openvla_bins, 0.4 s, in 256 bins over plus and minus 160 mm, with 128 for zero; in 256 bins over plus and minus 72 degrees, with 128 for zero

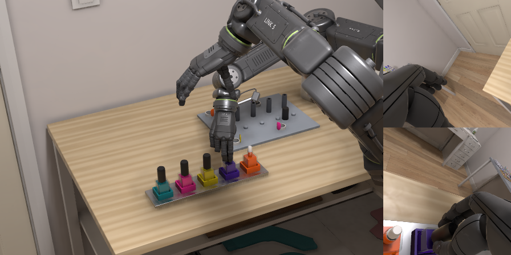R 97 73 1686, 4 87 50, -17 50 -85, 16, tips 12 23 105, 20 53 106, 6 51 106, -8 34 55, -18 33 50. L 32 -63 1253, 4 86 50, 100 -4 -1, 81, tips 13 10 103, 18 -89 104, 3 -90 105, -11 -90 102, -24 -88 86. Base. Camera 993, -4 -86 -51

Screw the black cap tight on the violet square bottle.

128 128 128 128 128 128 1 128 134 126 128 125 128 127 125 127 128 128 126 129 128 126 128 128 128 128 128 128 255 128 128 128 128 128 128 128 128 128 128 128 128 128 128 128 128 128 128
